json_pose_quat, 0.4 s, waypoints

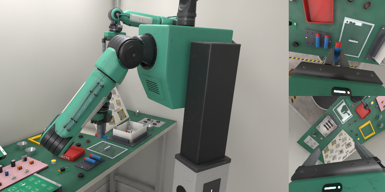R 548 74 498, 0 0 -100, 0 100 0, 110. L 364 218 116, 0 0 -100, 49 -87 0, 17. Base. Camera -769 688 635, 82 -51 -24, -52 -85 6
{"right": {"position": [0.548, 0.074, 0.498], "rotation": [0.001, 0.000, -1.000, 0.001], "gripper": 0.110}, "left": {"position": [0.364, 0.218, 0.116], "rotation": [0.001, -0.967, -0.254, 0.002], "gripper": 0.017}, "base": [0.000, 0.000, 0.000]}

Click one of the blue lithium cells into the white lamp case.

{"right": {"position": [0.548, 0.075, 0.498], "rotation": [0.000, 0.000, -1.000, 0.001]}, "left": {"position": [0.446, 0.092, 0.117], "rotation": [-0.001, -0.968, -0.252, -0.001], "gripper": 0.000}}
